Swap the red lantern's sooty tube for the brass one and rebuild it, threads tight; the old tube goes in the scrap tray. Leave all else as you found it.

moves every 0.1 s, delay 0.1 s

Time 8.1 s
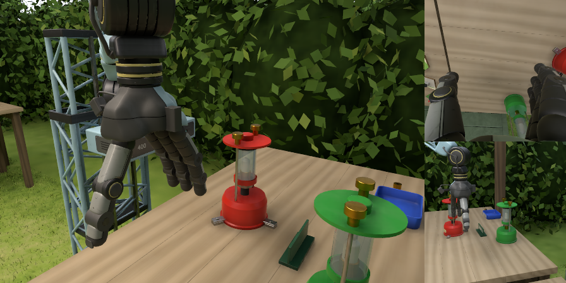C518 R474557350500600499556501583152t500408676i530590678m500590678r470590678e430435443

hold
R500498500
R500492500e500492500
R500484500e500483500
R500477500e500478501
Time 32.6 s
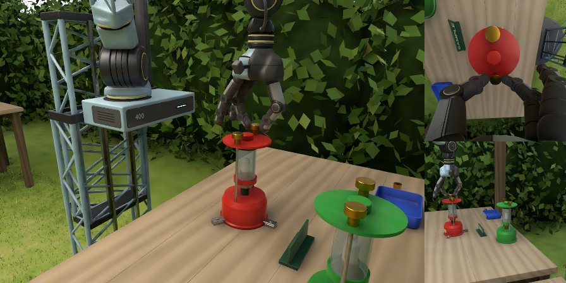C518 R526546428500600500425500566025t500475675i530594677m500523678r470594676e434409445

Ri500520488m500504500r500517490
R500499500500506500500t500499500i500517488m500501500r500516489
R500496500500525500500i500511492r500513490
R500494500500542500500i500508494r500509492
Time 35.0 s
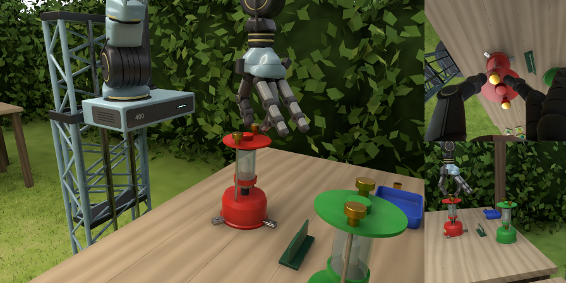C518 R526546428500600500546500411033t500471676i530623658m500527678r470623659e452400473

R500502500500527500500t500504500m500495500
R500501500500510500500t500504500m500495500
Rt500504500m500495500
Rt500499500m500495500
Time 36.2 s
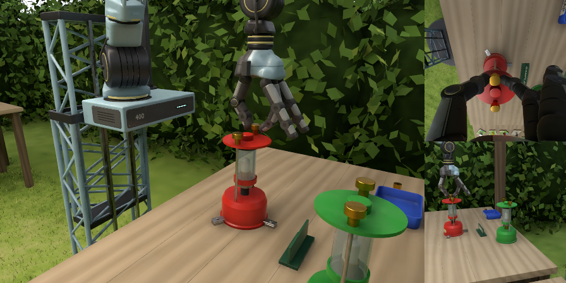C518 R526546429501600500583500444018t500477675i530608670m500519677r470609670e451400471

R500499499500456500500i500501499m500459477r500499501
R500499499500456500500r500495503
R500499499500457500500
R500499499500457500500r500498501e492502488
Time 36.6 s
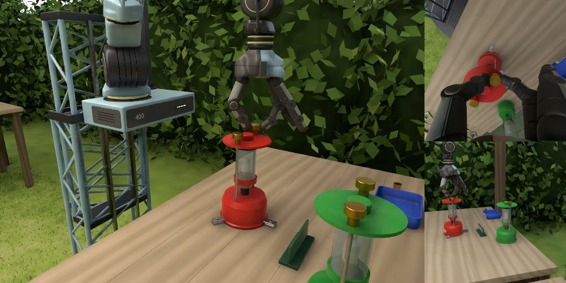C518 R526546429500600500600500508018t500477675i530603674m500519677r470606672e449401468

R500499499500456499500r500498501
R500499499501455499500
R501498499500455500500r500497501
R501498499500455500500
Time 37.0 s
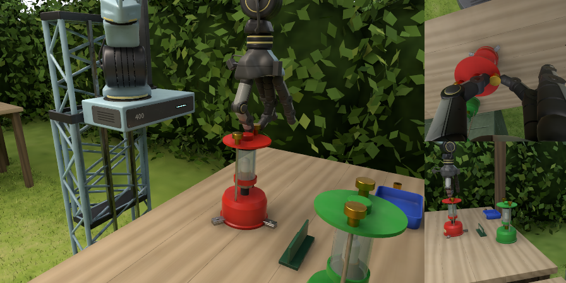C518 R526546429500600500573499569018t500478675i530603674m500519677r470603673e445402463

R501499499500454500500r500497501
R501498499500453500500r500495502
R501498499500453499500e488507482
R501498499500453499500r500495502
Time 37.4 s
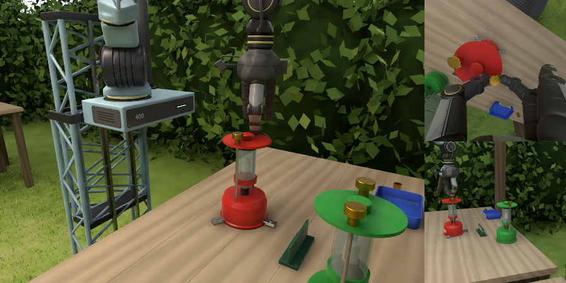C518 R526546429499600500519500598018t500478675i530603674m500519677r470599674e442404457

R501498499500452500500t500525489m500462480r500498501
R501498499500451500500t500511496i500502499m500482493r500501500
R501498499501452499500t500499500i500501500m500499500r500502499
R501498500500466499500m500500499
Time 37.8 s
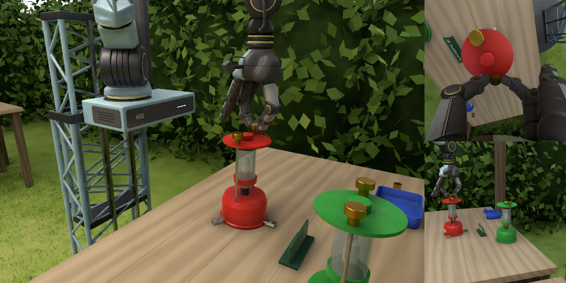C518 R526546428499600500441500581020t500477675i530603674m500520678r470596676e436407448

R501499500500485500500t500499500m500500499
Rt500499500i500499500
Rt500498500i500504498m500501500r500505497
Rt500494500i500507496m500505500r500509495
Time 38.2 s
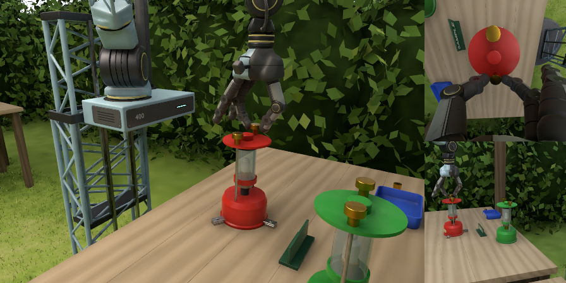C518 R526546428499600500424499565024t500476675i530602674m500523678r470597675e433410443

Ri500514490m500506500r500517490
Ri500514489r500518489
R500500500500501500500i500510492m500502500r500515489
R500497500500516500500i500508494r500510492
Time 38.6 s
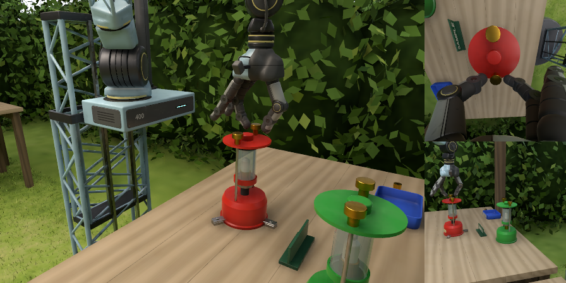C518 R526546428499600500425499566035t500470675i530613667m500528678r470616664e433410443

R500494500500536500500r500506495
R500495501499546500500i500505496r500504497
R500498501499548500500i500505495
R500500500500548500500i500505495
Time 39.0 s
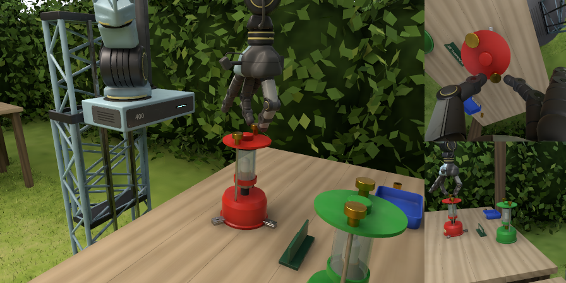C518 R526544428500600500469500595035t500470675i530620662m500528678r470624657e437406451

R500500500500548501500
R500499500500547501500i500503497
R500499500500546500500e507496512
R499500500500545500500i500503497
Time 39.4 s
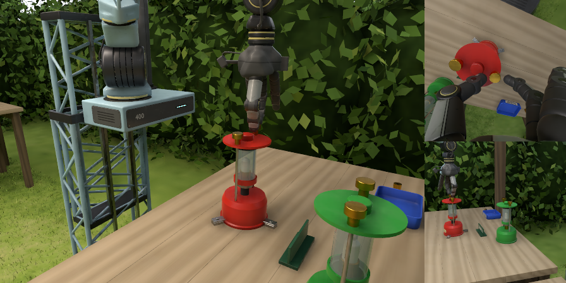C518 R526544429500600500532500595035t500470675i530619662m500529678r470625657e442403460

R499500500500545500500i500503497
R501500500500545500500
R500500500500544501500i500505496
R500500500500543501500
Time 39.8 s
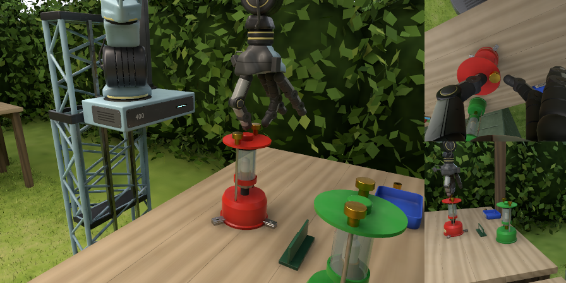C518 R526544428501600500590499544035t500470675i530616665m500529678r470625657e445401465

R500500500500543500500i500506495
R500500500499544500500i500505496
R499500500499544501500i500504496
R500500500500543501500
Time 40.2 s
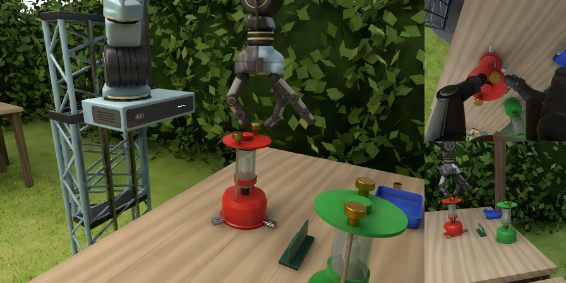C518 R526544428500600500598500479035t500470675i530622659m500529678r470625657e448400469

R501500500500543500500
R500501500500542500500e503500504
R499503500500541500500m500499500
R500504500500541500500t500503501m500495500
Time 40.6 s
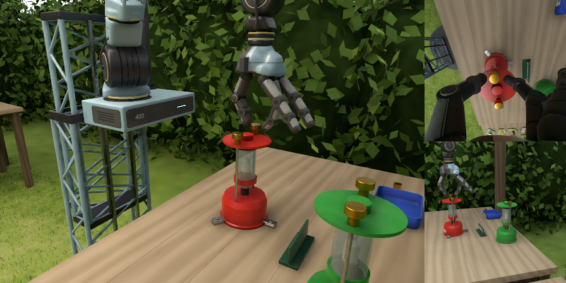C518 R526545428500600500565500424035t500470675i530624657m500528678r470625657e450400472

R500503500499542500500t500504501
R500502500499534501500t500504500m500495500
R500501500500517500500t500505500m500495500
Rt500505500m500495500
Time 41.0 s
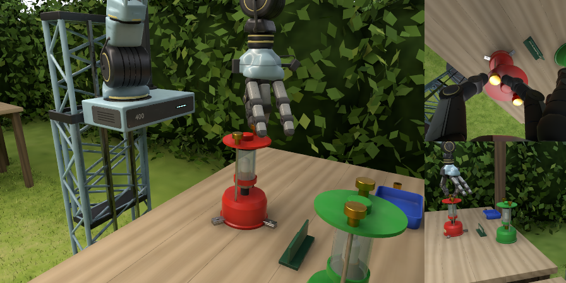C518 R526546428500600500516500401026t500473676i530624657m500523678r470625657e453400474

Rt500502500m500495500
Rm500499500
R500500500500491500500t500511496i500497503m500483493r500497503
R500500500500475500500t500522491i500493506m500468484r500493506
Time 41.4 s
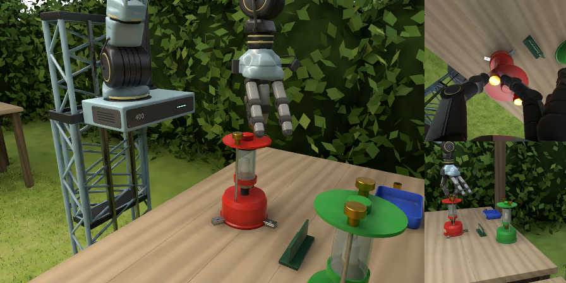C518 R526546428500600500515500401023t500475676i530624657m500521679r470625657e453400474

R500500500500462500500t500529486i500493506m500458476r500493506
R500499500500458500500i500492506r500492506
R500499500500458500500t500528487i500492506r500492506e493501491
R500499500500458500500i500492506r500492506
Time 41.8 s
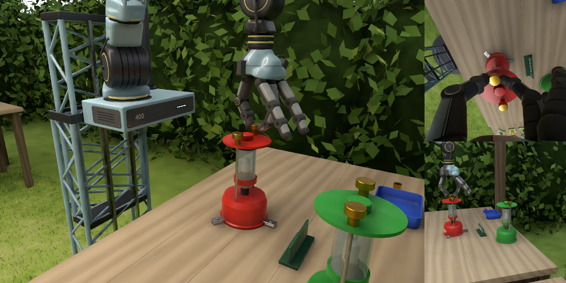C518 R526546428500600500560500420018t500477675i530617663m500519677r470617663e452400472

R500499499501457500500i500492505r500492505
R500499499501456500500i500492505r500492505
R500498499500456499500i500492505r500494504
R500498499500456499500i500492505r500493504
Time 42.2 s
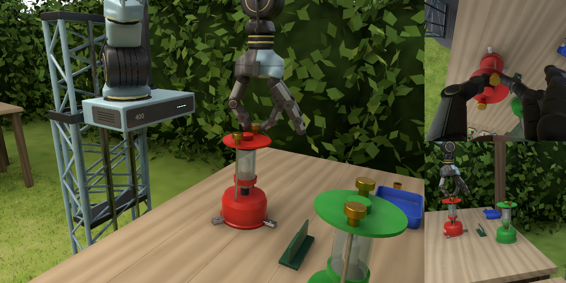C518 R526546429500600500598500482018t500477675i530606671m500519677r470606671e449401468

R500499499500456500500
R500499499500456500500i500497501r500498501
R500498499500456500500r500498501e491503487
R500498499500455500500i500499500r500498501
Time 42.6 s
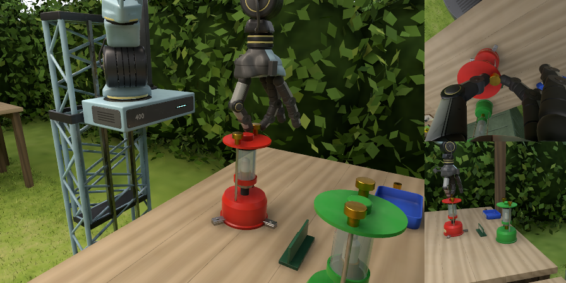C518 R526546429500600500588500548018t500477675i530599675m500519677r470601674e446401465

R500498499501454500500i500497501
R501498499501454500500i500496502
R501498499500454499500
R501498499500453499500
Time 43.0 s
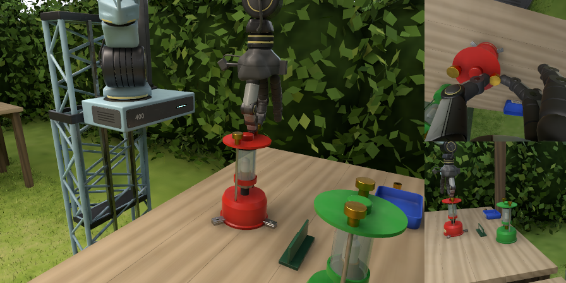C518 R526546429500600501536499593018t500478675i530596676m500519677r470599675e442403458

R501498499500453500500
R501498499500452500500
R501498499500452499500e485510477
R501498499500451499500
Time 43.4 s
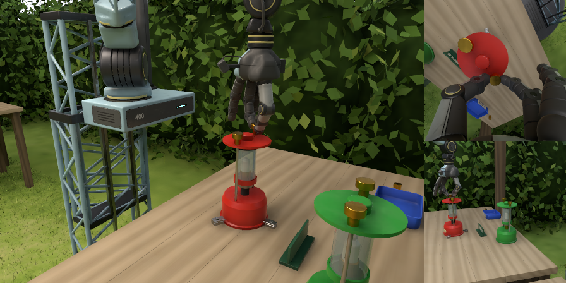C518 R526546429499600500465499594018t500478675i530595677m500519677r470599675e438406451

R501498499500450499500
R501498500500449500500
R501497500500454500500
R501495500500473500500e487513480
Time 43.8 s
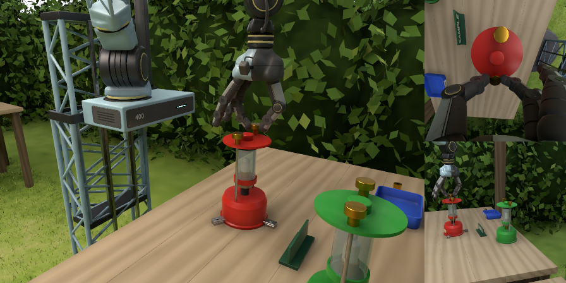C518 R526546428499600500414499551018t500478675i530595677m500519678r470599675e431412439

R500495500e491508488
hold
hold
hold
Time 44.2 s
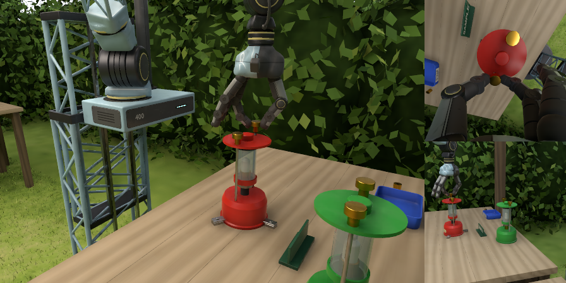C518 R526545428499600500404499530018t500478675i530595677m500519677r470599675e427416433

R500489501500503500500
R500478501500507500500
R500470505500517500500
R502469508500528500500
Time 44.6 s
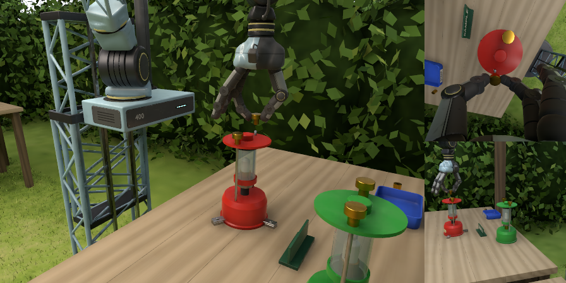C518 R526539429499600500407500538018t500478675i530595677m500519677r470599675e426414436

R503477513500537500500
R503488518500542500500
R504500520500543500500
R504509521500542500500
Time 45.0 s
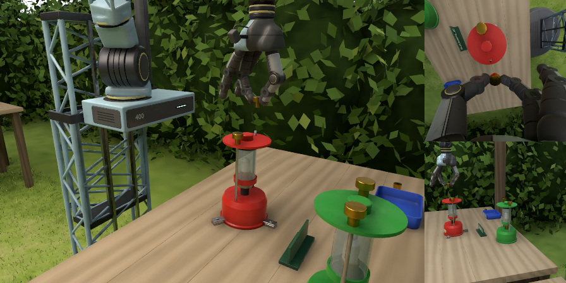C518 R527530435500600500443500582018t500478675i530595677m500519677r470599675e428404454

R504515520500540500500
R504519520500538500500
R504522520501537500500
R503524519501536500500
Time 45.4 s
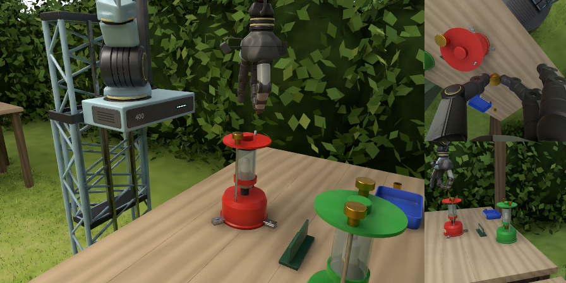C518 R529538444500600500500500600018t500478675i530595677m500519677r470599675e437400464

R503525519500536500500
R503527519500535501500
R504528518500533500500
R503529517500532500500
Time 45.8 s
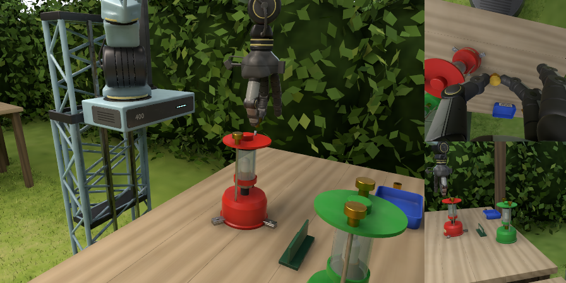C518 R530548452500600500546500589018t500478675i530595677m500519677r470599675e446401466

R502529518500532500500
R503530518500532500500
R503530516499531500500
R503530515499530500500
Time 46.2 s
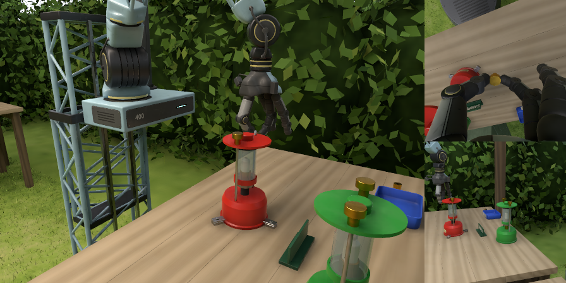C518 R532561459500600501583500556018t500478675i530595677m500519677r470599675e457404465

R502531515500529500500
R502531514500529499500
R502531513499528499500
R502532513499528500500
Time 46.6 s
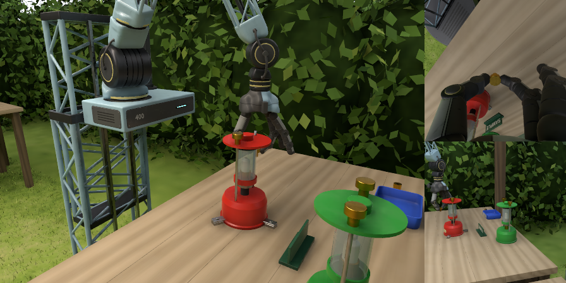C518 R533577466500600500600500508018t500478675i530595677m500519677r470599675e471408466

R502533511500528500500
R501533509500527500500
R501531507499524500500
R501526504499519500500
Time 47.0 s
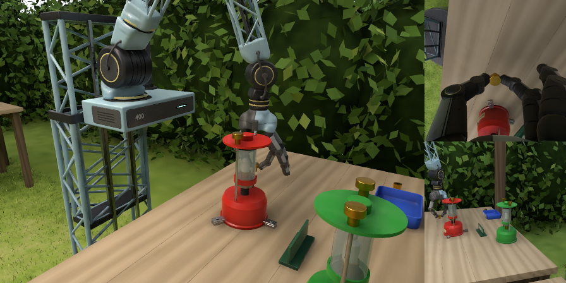C518 R534591471500600500594500467018t500478675i530595677m500519677r470599675e487415470

R500519502500510499500
R499512500t500518493m500471487r500499500
R499507500t500504499m500493498r500499500
R500504500t500499500m500500501r500501500
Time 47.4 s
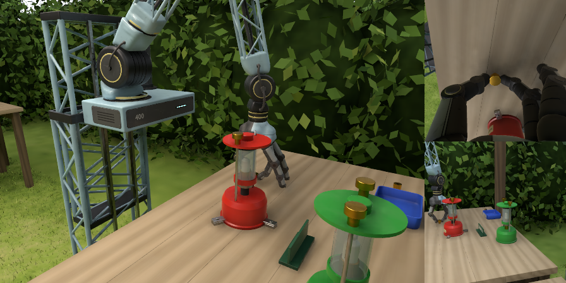C518 R534599472501600500589500455019t500478675i530595677m500520678r470598675e497420473

Rm500500499r500501500
Rt500500499m500500499
Rt500500499m500500499
Rt500497500m500503500
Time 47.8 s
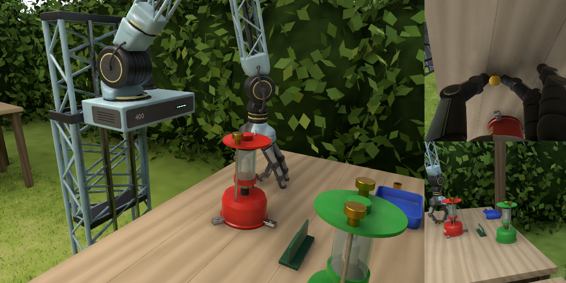C518 R534600472501600500589499455023t500475675i530595677m500522678r470599675e498421473

Rt500493500i500512493m500507500r500510494
Rt500493500i500517491m500507500r500518489
Rt500497500i500520488m500504500r500519487
R500497500i500516489
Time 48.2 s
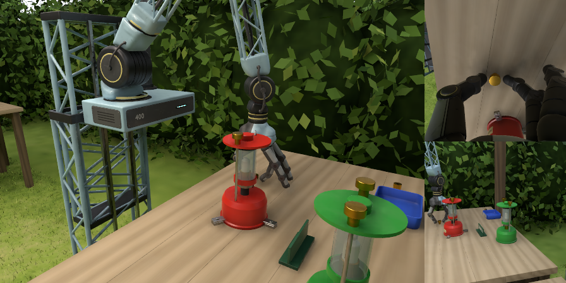C518 R534600472501600500589499455035t500469675i530608670m500528678r470612667e498421473

R500487500i500512490r500509492
R500475500500501500500i500508493r500506495e477484498
R499462500500504501500i500505496e465477500
R500454498500508501500i500503498r500502498
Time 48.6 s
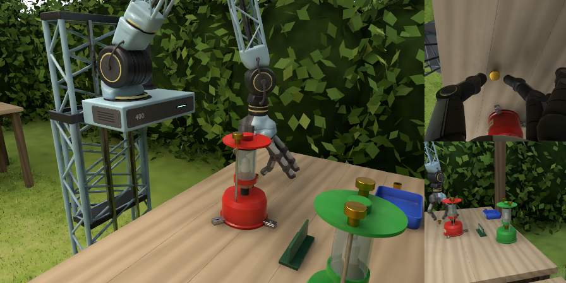C518 R534592472501600500589499454035t500469675i530622659m500528678r470624658e492417473

R499449497500513500500
R498447494500518500500
R497448490501523500500
R496449486501527501500
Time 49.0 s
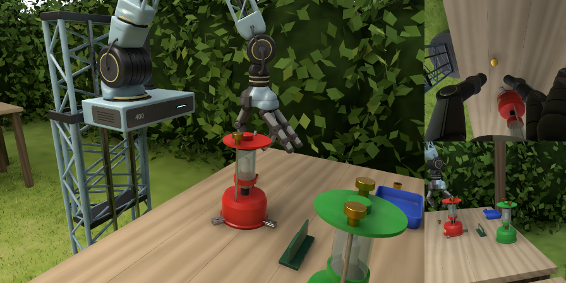C518 R533570469501600499576499435035t500470675i530625657m500528678r470624657e473405479

R494452483500530501500
R493455480500533501500
R492458476500536501500
R492462472500538501500
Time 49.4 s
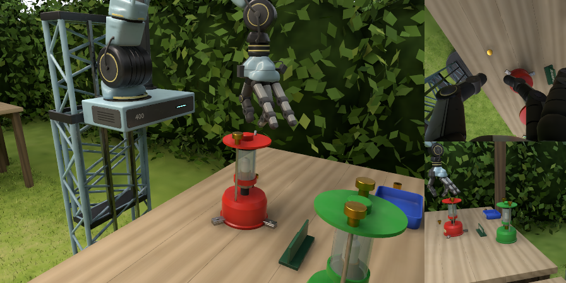C518 R531551463501600499545499411035t500470675i530625657m500528678r470624657e456398488

R491466470500540500500
R490471469500542500500
R489475468500543501500
R489479467500543501500
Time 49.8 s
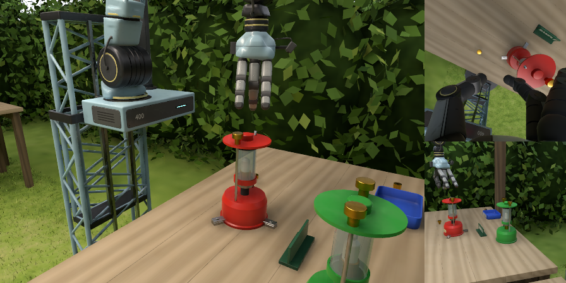C518 R526535449501600500477500403035t500470675i530625657m500528678r470624657e446395493

R490483466500544501500
R489487465500544501500
R489491465499544501500
R489495466499545501500
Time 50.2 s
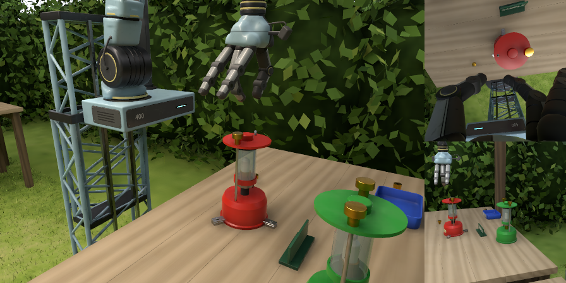C518 R521528433500600500421500439035t500470675i530625657m500528678r470624657e444395492

R489499468499546501500
R489504468499546500500
R490509469499545500500
R490514472500544501500
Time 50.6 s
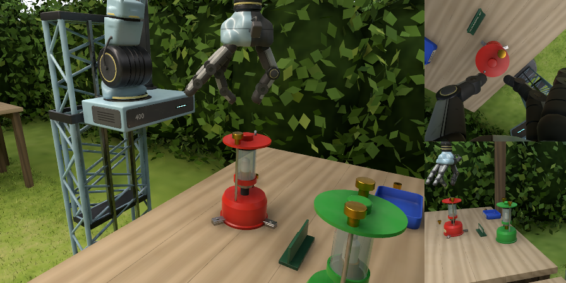C518 R516528419500600500400500504035t500470675i530625657m500528678r470624657e447396488

R493520479500540501500
R495522486499532500500
R497519493499521500500e508504490
R499514498499512500500
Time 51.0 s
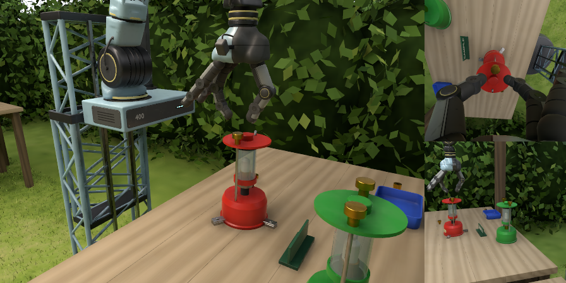C518 R514535411500600501415499553035t500470675i530625657m500528678r470624657e453398482

R500510499
R500506500
R500503500500500500500
hold
